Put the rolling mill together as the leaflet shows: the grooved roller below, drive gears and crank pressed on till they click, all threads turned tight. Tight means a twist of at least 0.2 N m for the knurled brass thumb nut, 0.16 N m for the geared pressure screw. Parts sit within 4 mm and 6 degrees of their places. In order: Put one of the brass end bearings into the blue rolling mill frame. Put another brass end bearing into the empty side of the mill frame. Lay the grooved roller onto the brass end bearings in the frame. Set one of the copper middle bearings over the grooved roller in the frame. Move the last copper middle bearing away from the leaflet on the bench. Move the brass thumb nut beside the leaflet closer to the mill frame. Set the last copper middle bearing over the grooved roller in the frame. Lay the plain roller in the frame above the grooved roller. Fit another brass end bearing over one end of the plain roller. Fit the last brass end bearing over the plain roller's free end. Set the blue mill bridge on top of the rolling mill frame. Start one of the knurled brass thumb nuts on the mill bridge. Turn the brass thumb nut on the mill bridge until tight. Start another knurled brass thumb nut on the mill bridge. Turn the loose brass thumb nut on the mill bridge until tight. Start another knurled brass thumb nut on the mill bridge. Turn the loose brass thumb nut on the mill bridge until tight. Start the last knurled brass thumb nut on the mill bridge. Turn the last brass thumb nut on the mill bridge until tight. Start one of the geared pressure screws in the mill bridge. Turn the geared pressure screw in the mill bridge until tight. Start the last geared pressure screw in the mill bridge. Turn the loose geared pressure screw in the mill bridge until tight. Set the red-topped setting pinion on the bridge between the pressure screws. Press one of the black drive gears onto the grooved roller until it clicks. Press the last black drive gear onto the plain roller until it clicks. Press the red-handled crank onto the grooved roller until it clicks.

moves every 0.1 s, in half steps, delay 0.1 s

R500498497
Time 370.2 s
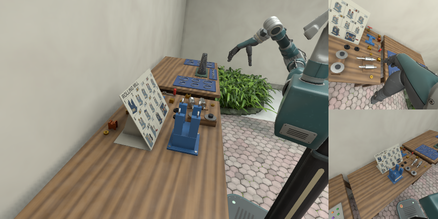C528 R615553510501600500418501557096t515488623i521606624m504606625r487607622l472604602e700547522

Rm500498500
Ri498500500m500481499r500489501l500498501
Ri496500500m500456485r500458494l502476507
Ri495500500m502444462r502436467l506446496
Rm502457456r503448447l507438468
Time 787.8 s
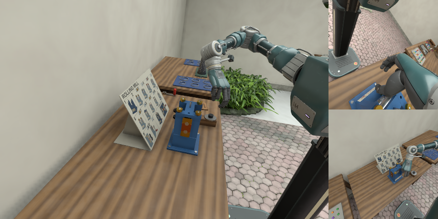C528 R572581432499600499543499410045t515517624i524578625m507578626r490540566l479540559e615520509

R559558555499402498500e478520493
R542558569500402497500e479518494
R529554578502402499500e482516495
R516550585502402499500e486516496
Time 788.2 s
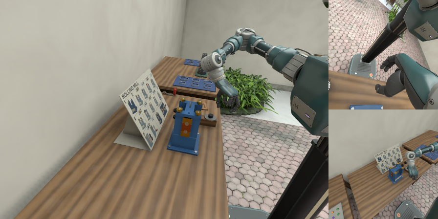C528 R584593443499600498590500457045t515517624i524578625m507578626r490540566l479540559e611523508

R508548588502402499500e493514498
R501546589502402499500e503512503
R497544590503404500500e514512507
R493542589504406499500e525516513
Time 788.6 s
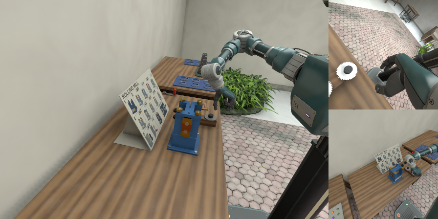C528 R586603460499600498597501523045t515517624i524578625m507578626r490540566l479540559e610526509

R490540586504410499500e532514515
R491538569503422497500
R492532549502440499500
R495520525503466500500
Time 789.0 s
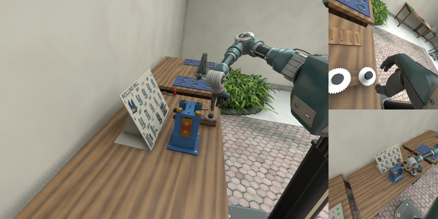C528 R584611477500600499566501575045t515517624i524578625m507578626r490540566l479540559e616529511

hold
R500500500
hold
hold
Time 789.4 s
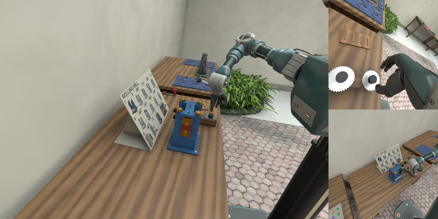C528 R583614480499600500554501584045t515517624i524578625m507578626r490540566l479540559e618530512

hold
R499520498
R496538498e486522496
R495548497e483528496
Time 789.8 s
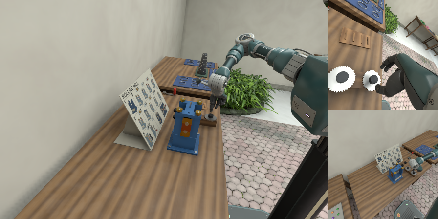C528 R583618481500600500554500584045t515517624i524578625m507578626r490540566l479540559e616531511

R496544498e486524496
R499538498
R500530497e498528501
R503518497
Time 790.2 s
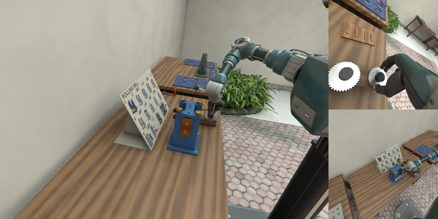C528 R582625481500600500554500584045t515517624i524578625m507578626r490540566l479540559e613535511

R502506499500500500500
hold
hold
hold
hold
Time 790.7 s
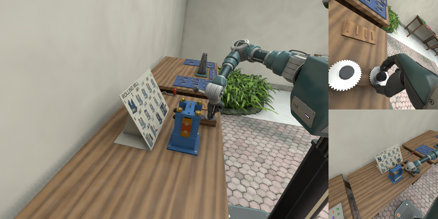C528 R582627480500600500554500584045t515517624i524578625m507578626r490540566l479540559e613538511

Rt500505500i500495500m500494499
Rt500511500i500489500m500488499
Rt500511500i500489500m500487499
Rt500510500i500489500m500489500
Rt501499500i500501500m499500500
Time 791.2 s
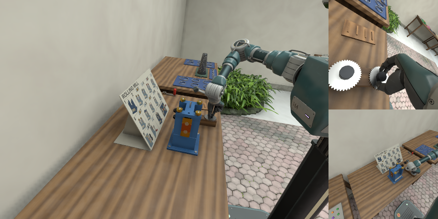C528 R582627481500600500554500584026t515526624i524567625m507567625r490540566l479540559e613538511

Rt501506498i499500499m499498498r500500498l500500499
R503500497t501513496i499497498m499496497r500500497l500500497
Rt501515495i499494498m500494497
R503494497t501515496i499492499m500491498r500500497
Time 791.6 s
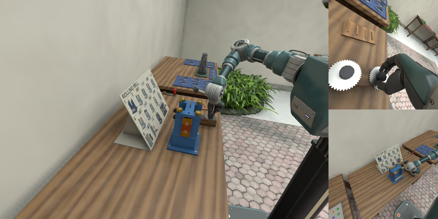C528 R582627480500600500554500584023t515528623i523567624m506567624r490540564l479540558e613538511

R502488499r500500497l501501498
R500476497i499492498l501501498
R500468497t500515496r500500497l501501498
R500458497t500516495m500491496l500500498
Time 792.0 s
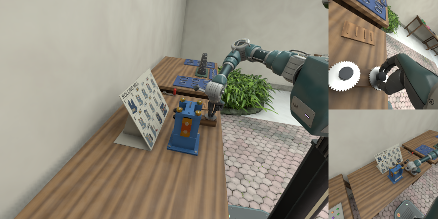C528 R582624480500600500554500584022t515528624i523566625m506566625r490540561l479540555e614537511

R502450499t501519494i499491498m500490496r500501497l500500498
R503448497t501522493i499490497m500489495l500500498
R503454497t501523492l500501498
R503468497t501524492i498489497m500487495r499501498
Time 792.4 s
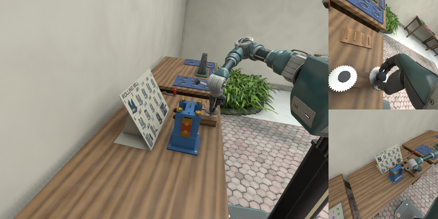C528 R582615481500600500554500584022t515528624i524565625m506566625r491541558l479541552e618534512

R500484497
hold
R500498497t502524492r500502499l500500499
hold
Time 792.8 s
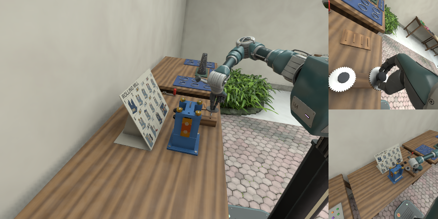C528 R582612481500600500554500584022t514528624i523565625m506566625r490542556l478542551e619534513

hold
R490482501500484500500
R477464504500464500500
R461446507500444500500
R454436508500432500500e528476505
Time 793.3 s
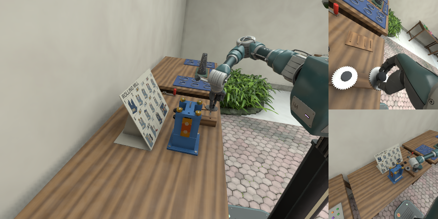C528 R580609481500600500544500590022t514528624i523565625m506566625r490543556l478542551e620533513

R446428505500422500500e539478508
R445424501501420502500
R445426498501418502500
R444424493501418502500
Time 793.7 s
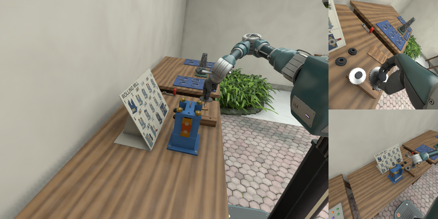C528 R569596482499600500493500600022t514528624i523565625m506566625r490543556l478542551e627529514

R443426486502418499500
R443428478502418499500
R445432468500418500500
R448436458498418501500
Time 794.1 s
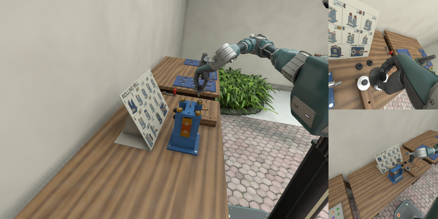C528 R557581480499600500440499580022t514528624i523565625m506566625r490543556l478542551e634529516

R453444446498418501500e507486499
R458454433501418502500
R466468421501418502500
R475484410500418500500
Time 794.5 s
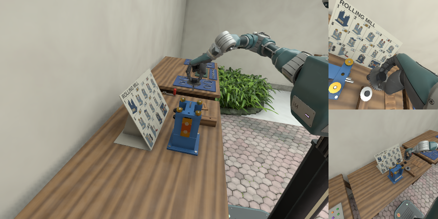C528 R547570471498600500406498534022t514528624i523565625m506566625r490543556l478542551e635526515

R486502408497420500500
R497518412497424500500
R505528432498436501500
R507530454500450500500
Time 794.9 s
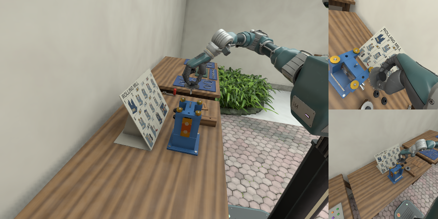C528 R543569453498600499402497479022t514528624i523565625m506566625r490543556l478542551e630524514

R506520473499472498500
R505508488
hold
hold
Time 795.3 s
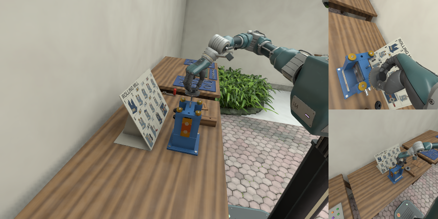C528 R544573447497600499410497457022t514528624i523565625m506566625r490543556l478542551e628525514

hold
R503504497498498501500
R503510497498498504500
R504510499
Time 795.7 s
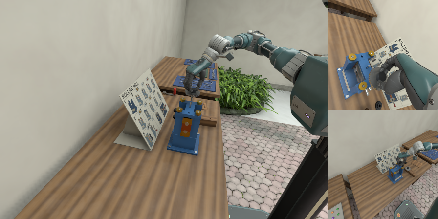C528 R544574447497600498410497457022t514528624i523565625m506566625r490543556l478542551e628525514

R503506497
R502506496
R502506496e503496500
R503506497
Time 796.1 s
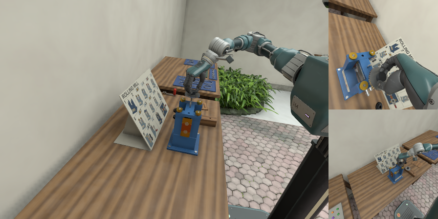C528 R544576447496600498410495457022t514528624i523565625m506566625r490543556l478542551e629526514

R502502499
R502502499
hold
R502498496
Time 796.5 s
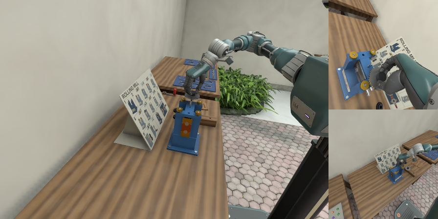C528 R544577447496600498410495457022t514528624i523565625m506566625r490543556l478542551e629526514

hold
Rt503528490i498486495m499484493
R503502497t505536484i498481493m499480491
R503506497t505537483i498480492m499479490
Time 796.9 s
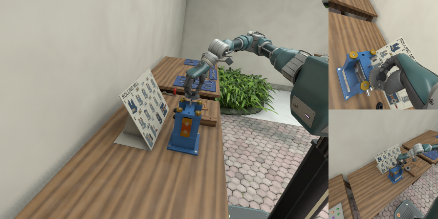C528 R544577447496600498410495457022t514528624i523565625m506566625r490543556l478542551e629526514

R503508497t505539482i497479492m499478490
R502508499
Ri496481493
R502500496t505538483i497482493m498480490
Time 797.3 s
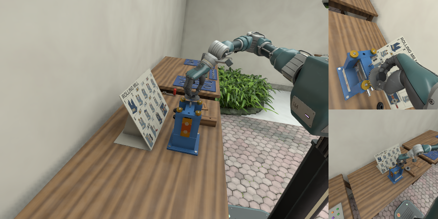C528 R544579448496600498410495457021t514528624i524564625m507565625r490543556l478542551e629526514

R502500496502510496500t505536485i497482494m498480491
R500498497502522493500t505535485i498483494m499481491
R500498497502538493500t505534486
R500498497500554497500t505533487i498484494m501483492
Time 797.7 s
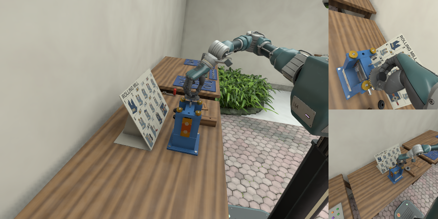C528 R544579447499600498406499466021t514528624i524563625m505565625r490543556l478542551e626525514

R502498496500576500500t505532488i497486495
R502498496501596502500t504530489i497487495m500484493
R500496494501606502500t504529489
R502496493500610500500m500485493
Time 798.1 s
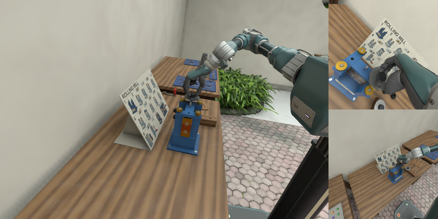C528 R544579447500600498401500512021t514528624i524563625m506565625r490543556l478542551e619522511

R502496493500612500500t505528490i497487496e395462438
R502494493502612499500t505529489
R502494493502612499500e411464426
R502494493500612500500e429450421
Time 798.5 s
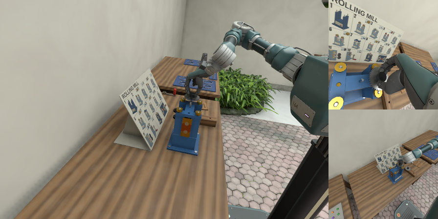C528 R544580447499600498437501578021t514528624i524564625m507566625r490543556l478542551e599515500

R500494494500612500500t506530489i498485495m499482493e444440421
R500494494499612498500
R500494494499612498500e464476447
R500494494499612498500t505528489e472486458
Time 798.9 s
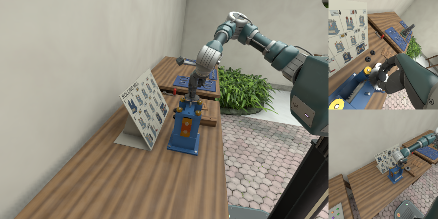C528 R544580448499600499511501599021t514529624i525564625m507566626r490543556l478542551e586506485

R499494493499612498500t504527490m499483493
R499494496497612500500t504525491i497486495e488518495
R499494496496612501500t504524491m499484493
R500494494498614501500e506516516
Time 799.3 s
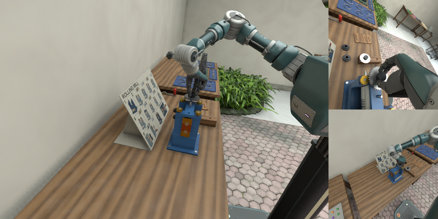C528 R543580448500600499578500563021t515529624i525565626m507566626r490543556l478542551e582506480

R500494494498614501500t503524492
R499494496498612501500t503526491
R500496497497612503500t502527490i496484495m499484493
R502496496497614503500
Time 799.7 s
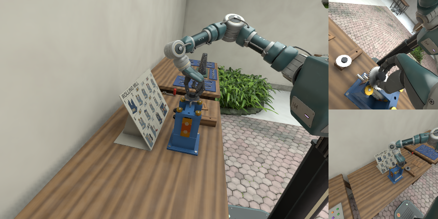C528 R543580448500600500598500480021t516529624i525565625m507566626r490543556l478542551e586510487

R502496496497614503500e562530571
R502496496498612501500
R502498496498612501500e582532569
R502498496500612500500
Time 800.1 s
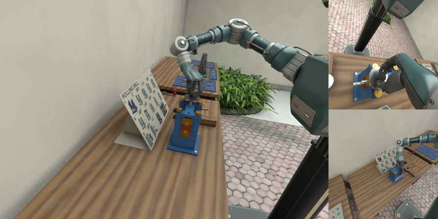C528 R544580448500600499555500416021t517528625i524565626m507565625r490543556l478542551e600515501

R503498497500612500500
R503500497500612500500e593530549
R503500497498606501500
R503500497500600500500t502528490i498486495m499486494
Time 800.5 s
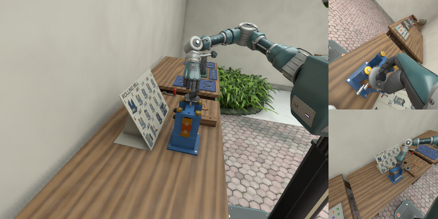C528 R544580448500600499489499401021t516528625i523564625m507565625r490543556l478542551e614518508

R502498496500576500500
R502498496500540500500
hold
Rt503529489
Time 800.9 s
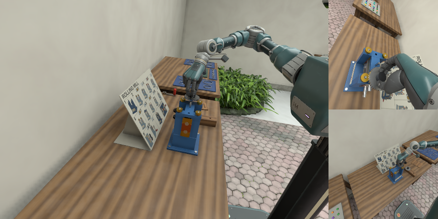C528 R544579448499600498441498420021t515528625i524563625m507565625r490543556l478542551e624519512

hold
R503500497500498500500t501515496i499493498m499493497
R503500497500496500500t500499500i500499500m500499500
R503500497500488500500i500501500m500501500e498516504
R502500499500474500500t500499500i500502500m501502500
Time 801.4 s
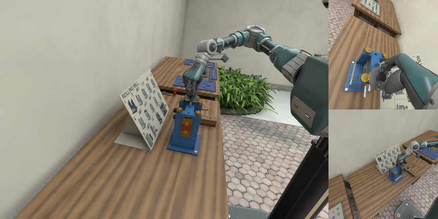C528 R544579448499600498442498419023t515527625i524564625m506565625r490543556l478542551e624519512

R502500499500450500500t500499500i500502500m500502500e470526497
R502498499501418502500t500498500i500503500m500502500
R500498497500394500500t500494500i500507500m500506500r500498504l500499503
R497496497500384500500t500496500i500506500
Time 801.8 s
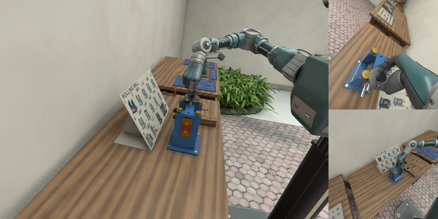C528 R544579448499600499481499402029t515524625i524567626m507569626r490543556l478541551e614523510

R499498496500384500500m500503500r500498507l501498506
R500496497498386501500r500500504l501499503
R500496497500386500500t500501500r500500504e415488442
R500496497501386502500r500500502l500500502
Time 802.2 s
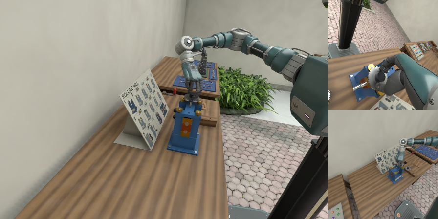C528 R543579448499600498558498419037t515520625i524573626m507573626r490541562l479539556e596523500

R500496497501384502500r500500502
R500498497503384500500r500500502e444480442
R500498497503386500500l500500502e455454439
R500496497504386502500r500499501e467438441
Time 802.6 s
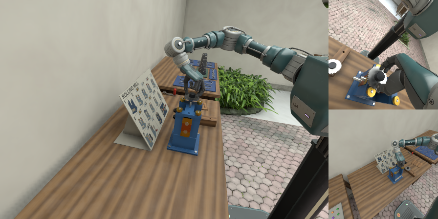C528 R543579448499600497597500476036t515521625i524573626m507572626r490541565l478539558e586520491

R503496497501386502500r500499501
R503498497501386502500l501500501
R503500497501386502500
R500498497501386502500
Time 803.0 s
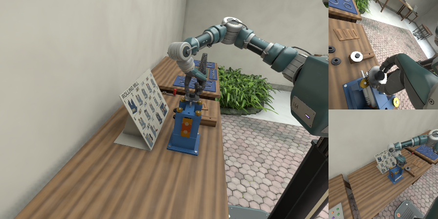C528 R543579447499600498585502553036t515521625i524573626m507572626r490540566l478539559e582512483

R502498496501388502500e518482511
R503500495500388500500
R505500496502386499500
R504500499500386500500
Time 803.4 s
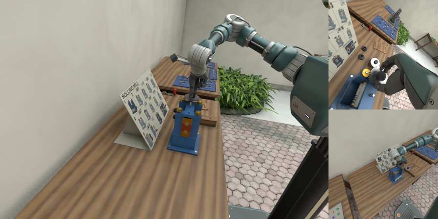C528 R543579447499600498520502598036t515521625i524573626m507572626r490540566l479539560e585509485

R503500500501388502500e564500558
R503500500501388502500
R503500497500386500500
R504502499500386500500
